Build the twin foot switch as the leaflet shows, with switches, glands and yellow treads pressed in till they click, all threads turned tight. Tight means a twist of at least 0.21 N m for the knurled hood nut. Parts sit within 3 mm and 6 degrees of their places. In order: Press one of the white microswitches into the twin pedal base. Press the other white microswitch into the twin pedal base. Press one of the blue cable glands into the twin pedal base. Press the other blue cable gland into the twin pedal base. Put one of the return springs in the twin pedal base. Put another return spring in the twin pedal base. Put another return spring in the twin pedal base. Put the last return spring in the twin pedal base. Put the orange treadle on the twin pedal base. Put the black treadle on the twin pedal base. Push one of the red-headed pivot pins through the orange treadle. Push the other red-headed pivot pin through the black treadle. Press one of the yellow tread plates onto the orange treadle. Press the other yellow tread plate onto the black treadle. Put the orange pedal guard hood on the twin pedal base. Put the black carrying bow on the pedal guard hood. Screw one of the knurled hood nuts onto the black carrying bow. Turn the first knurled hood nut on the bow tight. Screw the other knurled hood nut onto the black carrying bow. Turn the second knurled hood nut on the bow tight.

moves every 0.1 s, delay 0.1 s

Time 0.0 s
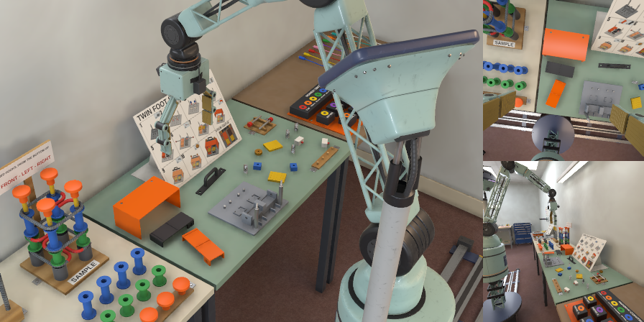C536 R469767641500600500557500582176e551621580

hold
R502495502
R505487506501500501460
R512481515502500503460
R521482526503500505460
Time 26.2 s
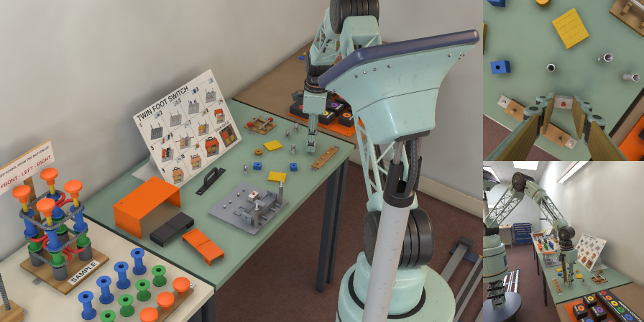C536 R575853761500600500517500599035e585685678

hold
hold
R497491496500501500500
R493482491
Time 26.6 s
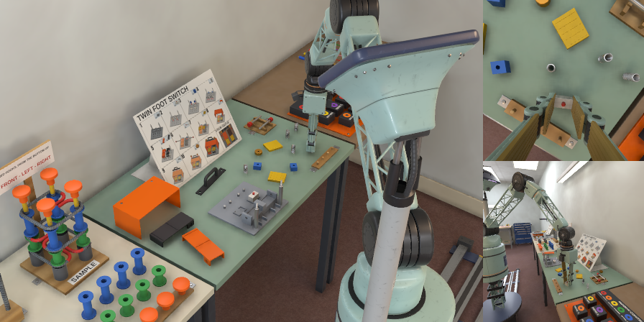C536 R575852761500600500517500599034e585684678

R485476479500503499500
R478478469500504498500
R471480461499505498500
R469483457499506498500
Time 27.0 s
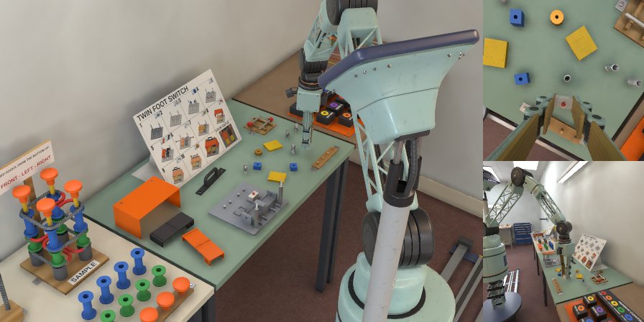C536 R566842749502600502523498597034e579671668

R468488456498506498500
R467491454497506498500
R467492455498506499500
R467494455498506499500
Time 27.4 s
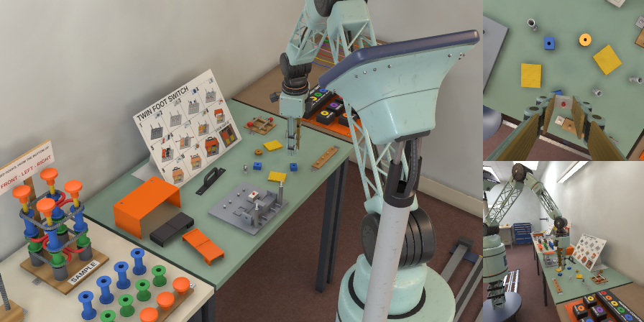C536 R554838732504600502530497595034e571664660

R467495454498506499500
R466497454498506498500
R466498454498506498500
R466499454498506499500
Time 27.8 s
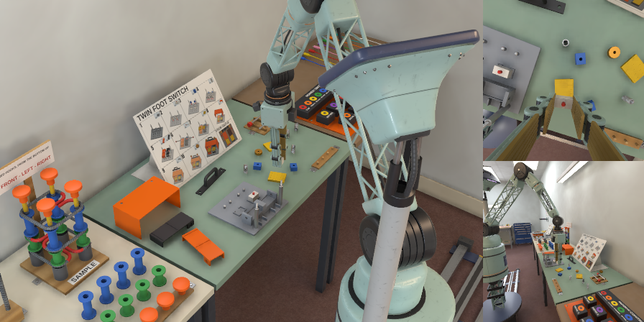C536 R540836712507600502539496592034e561656649

R467500454498506499500
R467501455499507499500
R466502455499507499500
R466504454498506499500
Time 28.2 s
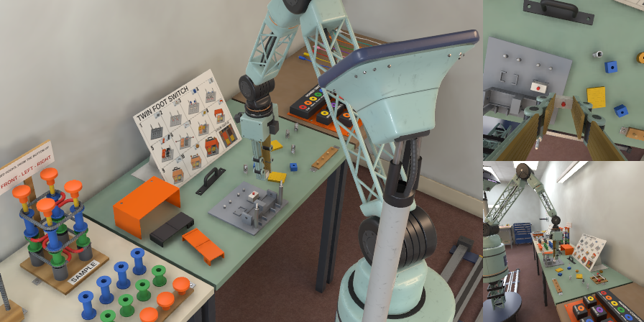C536 R524836691510599502548494587034e547651636

R467506455498506499500
R469508458499506499500
R474511463499505499500
R478513471499504500500
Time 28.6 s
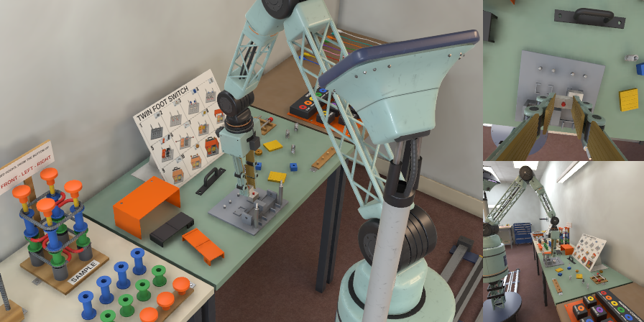C536 R511839673513599501555492583034e534651628

R486516481498503500500
R492517489
R497516496
R499512499
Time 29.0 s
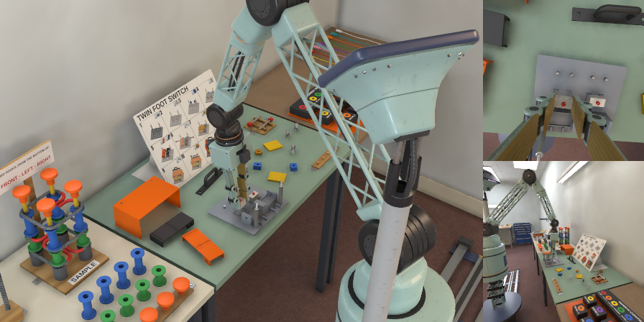C536 R507845667514599500557492582034e529654628

R500507500
hold
hold
hold
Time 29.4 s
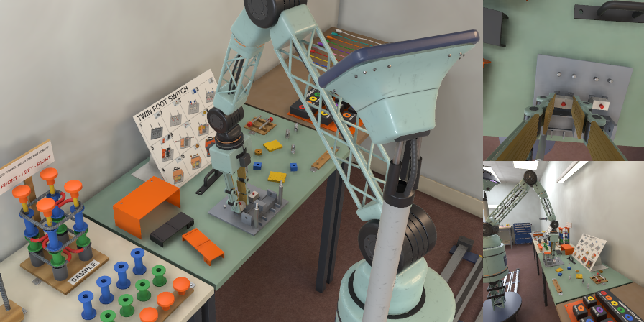C536 R507848667513599499557493582034e528657630

R500503501
R499505501
R498504500
R497502499500501500500
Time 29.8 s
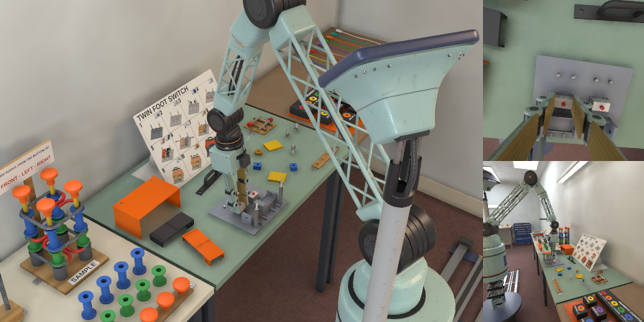C536 R507849667513599499557493582034e527658631

R499501499500501504500
R501503499500500508500
R503503499501500510500
R503503500501500507500
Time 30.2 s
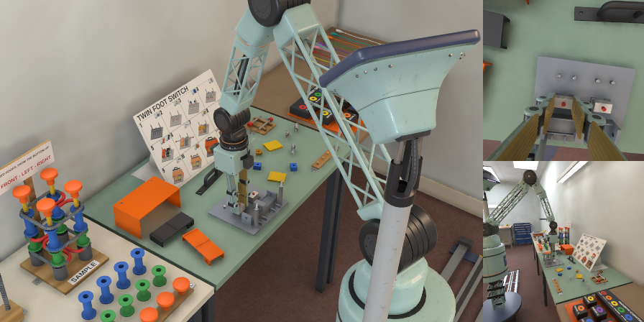C536 R507850667505600499558498581034e530657632

R502501500501500504500
hold
R500501500
hold
